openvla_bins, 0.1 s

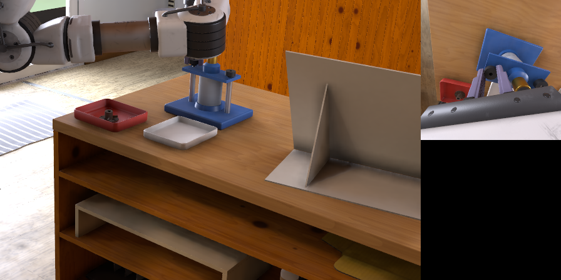R -41 -201 1748, -8 92 37, 99 11 -8, 24. Base. Camera 608, 7 -92 -38

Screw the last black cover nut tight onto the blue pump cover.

128 128 128 125 165 143 29 128 128 128
